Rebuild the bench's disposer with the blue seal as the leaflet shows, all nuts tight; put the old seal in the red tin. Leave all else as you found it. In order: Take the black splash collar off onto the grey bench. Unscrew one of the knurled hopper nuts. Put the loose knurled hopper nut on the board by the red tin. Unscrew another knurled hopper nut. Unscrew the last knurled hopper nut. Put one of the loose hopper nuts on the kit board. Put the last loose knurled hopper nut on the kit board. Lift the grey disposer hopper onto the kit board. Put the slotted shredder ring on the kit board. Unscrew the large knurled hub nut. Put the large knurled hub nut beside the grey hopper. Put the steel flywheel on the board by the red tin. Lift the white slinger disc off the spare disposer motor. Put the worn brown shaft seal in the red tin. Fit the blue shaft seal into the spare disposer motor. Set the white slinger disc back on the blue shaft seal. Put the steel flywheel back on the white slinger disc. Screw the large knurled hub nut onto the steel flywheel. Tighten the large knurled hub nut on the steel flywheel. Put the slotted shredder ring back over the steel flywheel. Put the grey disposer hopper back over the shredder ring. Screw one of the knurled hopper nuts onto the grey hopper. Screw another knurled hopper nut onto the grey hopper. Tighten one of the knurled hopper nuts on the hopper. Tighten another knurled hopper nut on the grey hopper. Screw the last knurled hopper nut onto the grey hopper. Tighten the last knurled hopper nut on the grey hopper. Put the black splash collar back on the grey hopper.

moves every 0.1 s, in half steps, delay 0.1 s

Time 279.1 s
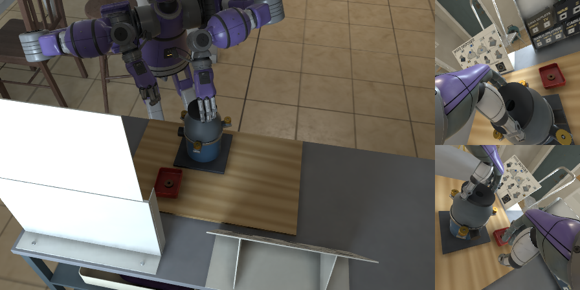C549 R449720494501600500554500416026t515526624i524568625m506568625r490540566e360683514 L493724485500600501478499598092t516509624i521404625m504402625r487409621e549671553

L500496500
hold
L500496500
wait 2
Lt500472504i499516501m500508500r500504500
L500494502t499500500i500500501m500501500r500500501
Lt500501500i500499500m500499500r500499500
L500492500t500501499i500499500m500499500r500498500
L500480500t500501499i500499500m500498500r500498499
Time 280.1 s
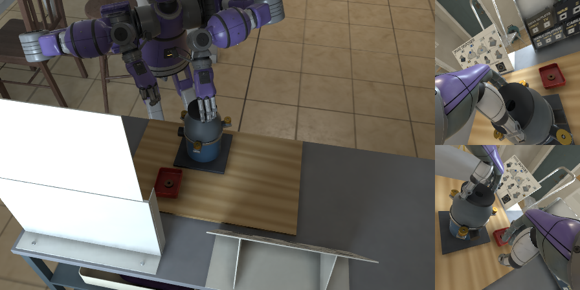C549 R449719494501600500554500416026t515526624i524568625m506568625r490540566e360683514 L493723485500600501478499598096t516512623i522401625m503400625r487407622e549670553

L501466504t500503498i500498500m500497500r500497500
L510460514t500509495i500489496m500488497r500488500
L522464528t498513494i500485494m501485495r500480496
L539482550t499509495r500482494
L554502569t499503498r500490495e557502565
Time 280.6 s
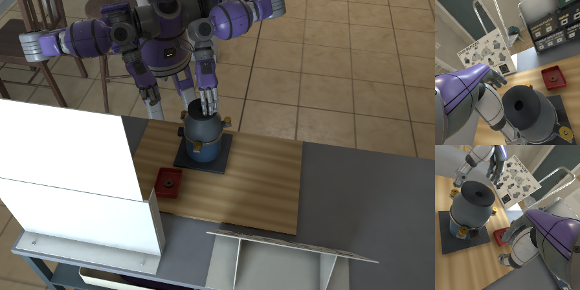C549 R449720493501600500554500416026t515526624i524568625m506568625r490540566e360683514 L496714489500600501478499598096t515522618i522389621m504387622r487391620e554668560

L561510576t501498500m500499499e561508576
L563512578500500500500t502498501e561518580
L561512576e556522583
L561512576e549524588
L560512574t498500500
